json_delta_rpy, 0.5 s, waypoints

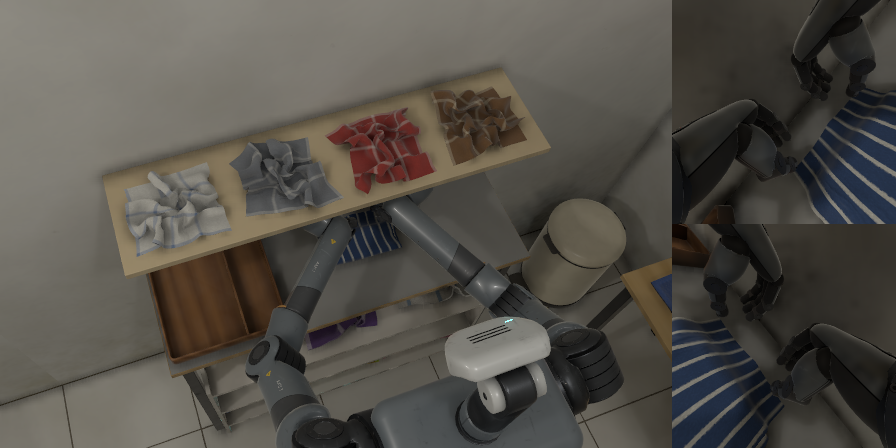R 700 -116 45, 4 3 -100, 94 35 5, 26, tips 17 26 124, 25 68 125, 6 68 125, -14 68 121. L 704 8 49, 4 -2 -100, -94 35 -4, 26, tips 17 -25 123, 25 -67 124, 6 -68 124, -14 -68 121. Base. Camera -73 291 1501, 44 -19 -88, -34 -94 3

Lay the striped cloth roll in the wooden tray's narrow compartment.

{"right": {"position": {"x": -9.7, "y": 2.5, "z": 1.3}, "rotation": {"roll": -0.4, "pitch": 0.0, "yaw": -1.2}, "grip": 0.35, "thumb": {"thumb_x": 0.0, "thumb_y": -3.8, "thumb_z": 0.0}, "index": {"index_x": 0.0, "index_y": 3.9, "index_z": 0.0}, "middle": {"middle_x": 0.0, "middle_y": 3.1, "middle_z": 0.0}, "ring": {"ring_x": 0.0, "ring_y": 3.1, "ring_z": 0.0}}, "left": {"position": {"x": -17.2, "y": 9.5, "z": 1.2}, "rotation": {"roll": -0.9, "pitch": -2.3, "yaw": -0.6}, "thumb": {"thumb_x": 0.1, "thumb_y": 0.3, "thumb_z": -0.1}, "index": {"index_x": -0.3, "index_y": 0.1, "index_z": 0.1}, "middle": {"middle_x": 0.0, "middle_y": 0.3, "middle_z": 0.0}, "ring": {"ring_x": 0.4, "ring_y": 0.5, "ring_z": -0.1}}, "base": {"forward": 0.1, "left": 0.0, "turn_left": 0.0}}
